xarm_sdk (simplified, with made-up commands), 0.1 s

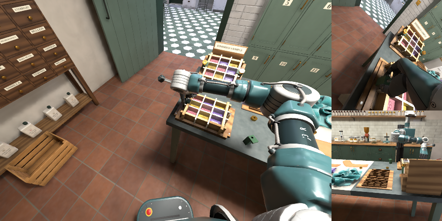R 584 -168 68, -4 -6 -100, 81 -58 0, 12, tips 16 26 124, 17 63 126, 7 44 68, -10 40 61, -20 36 58. Base. Camera 129 -11 556, 63 -6 -78, -10 -99 0
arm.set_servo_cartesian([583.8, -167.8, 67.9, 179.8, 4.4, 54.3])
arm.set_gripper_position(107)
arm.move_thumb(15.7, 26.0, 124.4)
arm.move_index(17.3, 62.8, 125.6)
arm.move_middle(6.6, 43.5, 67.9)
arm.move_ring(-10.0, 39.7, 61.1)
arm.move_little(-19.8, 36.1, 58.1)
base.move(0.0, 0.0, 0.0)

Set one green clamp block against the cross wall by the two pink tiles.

arm.set_servo_cartesian([583.8, -167.8, 67.2, 179.8, 4.5, 54.3])
arm.set_gripper_position(0)
arm.move_thumb(15.7, 25.0, 124.4)
arm.move_index(17.3, 63.8, 125.6)
arm.move_middle(6.6, 43.5, 67.8)
arm.move_ring(-10.2, 39.9, 60.8)
arm.move_little(-19.8, 37.1, 58.2)
